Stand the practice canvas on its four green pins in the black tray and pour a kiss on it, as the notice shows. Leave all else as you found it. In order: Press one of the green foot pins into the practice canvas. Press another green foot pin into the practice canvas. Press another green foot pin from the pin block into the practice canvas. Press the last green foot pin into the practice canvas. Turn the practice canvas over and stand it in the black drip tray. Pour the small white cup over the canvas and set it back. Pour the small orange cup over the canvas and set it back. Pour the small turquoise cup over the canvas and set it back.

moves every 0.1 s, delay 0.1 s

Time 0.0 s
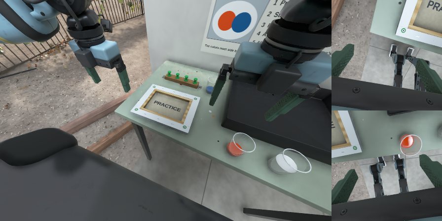C551 R543554290499600500593501463110e607511248 L456561322500600501593500463110e384523299 E522551

hold
R500498500 L500498500
R500493500e500505505 L500493500e501505504
R499486500e500506507 L500486500e503505506
R500481500e499501506 L500482500e503500505
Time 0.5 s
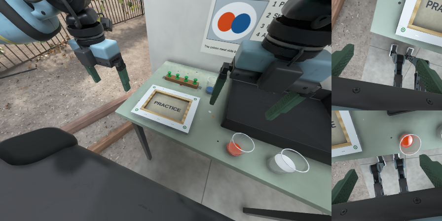C551 R544553291499600500593501463110e607515250 L456560323501600501593500464110e385527301 E522551

R500477499501500500500e498495505 L500477500501500500500e504496505
R500475499e497489503 L500474500e504491504
R500477500e497486502 L500476500e503487502
R500477500e496485501 L500477500e503485501
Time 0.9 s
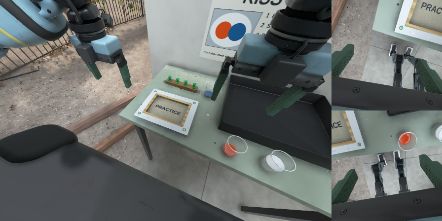C551 R545552293499600501593501463110e607521254 L457559325501600502593500464110e388532306 E522551

R500477500e496485500 L500478500e502486501
R500482500500500499500e497486500 L500482500e502488500
R500482500e497485499 L500482500501500500500e502486499
R500479500e497483497 L500479500e502485498
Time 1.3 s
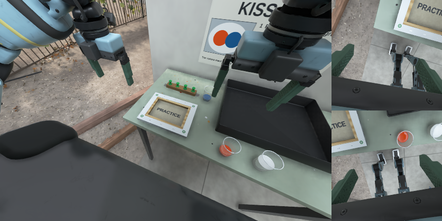C551 R546552296500600501593500463110e606523257 L458559328501600502593500464110e390535308 E522551

R500477499e497482497 L500477499e502483498
R500477499501500500500e496480496 L500477499e502481497
R499479500e496480495 L500479500e502482496
R499479500e495480494 L500479500e502482496
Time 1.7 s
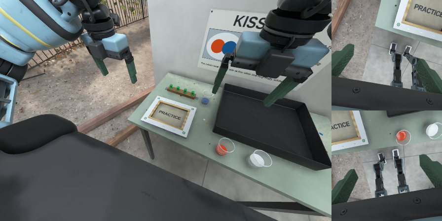C551 R548554301500600502593501463110e607527261 L460561334501600502593500464110e393539313 E522551

R500479500e494481494 L500479500e503483495
R500483501499500500500e494483492 L501483500e503484494
R500489501e494485491 L501489501499500500500e502486492
R501497501499500501500e496494494 Le502494495
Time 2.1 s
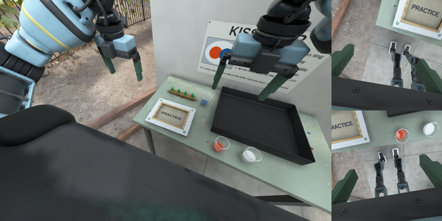C551 R551558310500600501593500463110e607531266 L464565342501600502593500464110e398544319 E522551

R501503502499500501500e499503499 L500502501499500500500
L501503501
hold
hold
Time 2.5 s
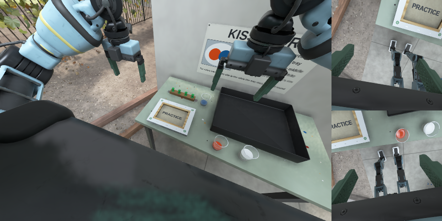C551 R552560312499600500593501463110e608533267 L465567344501600501593500464110e399546319 E522551

R499498499500500500500
B501499500
R500499500 B504495498
B509488496
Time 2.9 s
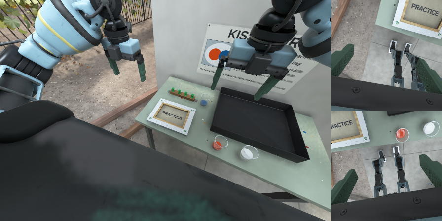C551 R552560312499600500593500463110e608533267 L465567344501600501593499464110e400546320 E522551

B515480494
B520474492
L503500501 B524470491
B525468490
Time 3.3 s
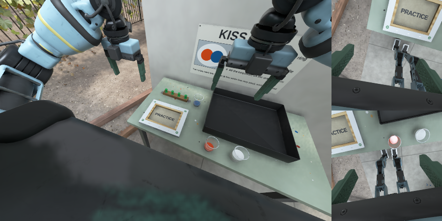C551 R552560312499600500593501463110e607533267 L465567344501600501593500464110e399546320 E522551

B524468490
B523471491
B520475492
B516480493
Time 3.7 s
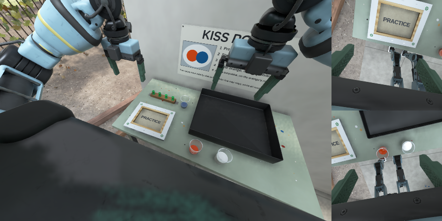C551 R552560312499600500593501463110e607533267 L464567344501600501593500464110e398546320 E522551

B511486496
R498499499 L498499499500500500500 B505494498
hold
hold
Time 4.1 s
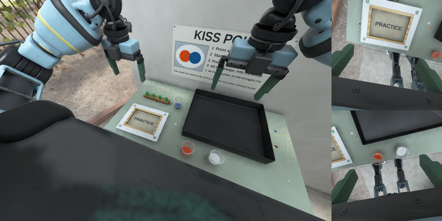C551 R552560312499600500593501463110e608533267 L464567344500600501593500464110e399546320 E522551

hold
hold
hold
hold
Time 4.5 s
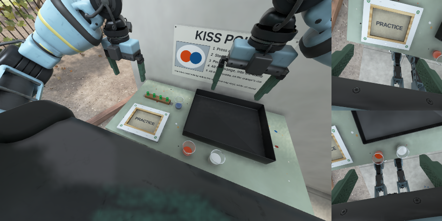C551 R552560312499600500593501463110e607533267 L464567344500600501593500464110e399546320 E522551

hold
E499500
E486494
E463484
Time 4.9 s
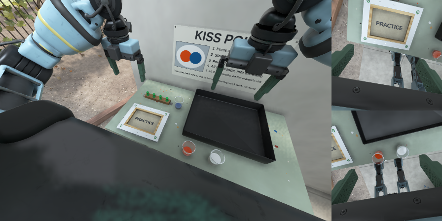C551 R551560312499600500593501464110e607533268 L463567343501600501594500465110e398546318 E521551

E442475
R500500500 E438473
L500500500 E456481
hold
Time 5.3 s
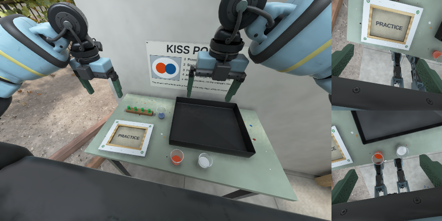C545 R530562321499600500599501487110e595535291 L438569330500600501599500488110e380548291 E508545

hold
hold
hold
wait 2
R503500501500504502470e506495497 L502510510500499500460e502497502
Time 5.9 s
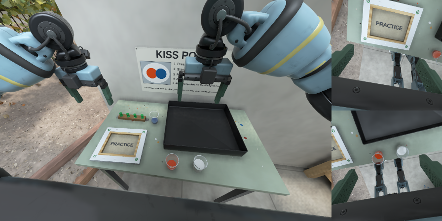C544 R527563321499600499599501490110e593535293 L435570328500600501600500490110e378548287 E506544

R506501503499509504500e512490493 L505520522500498500460e504494504
R510501506499515506500e517488489 L507528532500497500460e508492508
R513501508499521508500e521492488 L508533538500495500460e513496512
R517501510498526510500 L508537540500495500460e518505516
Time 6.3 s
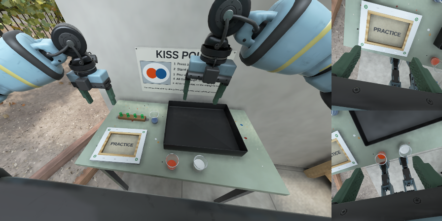C544 R531563323490600499594509468080e601531289 L437581341500600500600500496066e382546291 E506544

R520501512496531512500 L508537541500496500472
R522501514494535514500 L508536541501496500500
R524503515492537516500 L508537540501495500500
R525501515489538516500 L509537541501495500500
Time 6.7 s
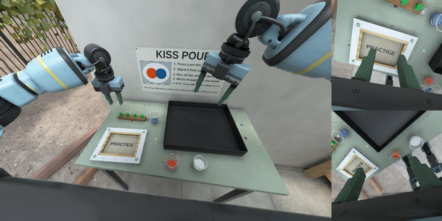C544 R540564329473596500568519429080e613537283 L440596357500600500600500501038e393551299 E506544

R525501515487537516500 L509538540500496500500
R525501515485536516500 L507541535500497500500
R525501515483535516500 L506543529501497500500
R525500514480534517500 L504538517
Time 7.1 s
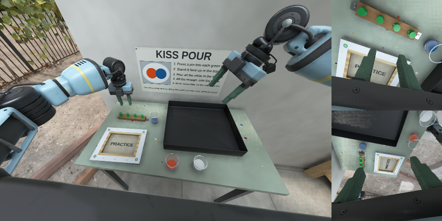C544 R552564336448586503507507401080e622543276 L443615374500600499600500508038e408558306 E506544

R525500514478532517500 L502529507501499500500
R525500514477530517500 L500516502
R525500515475530517500
R525500515473528517500
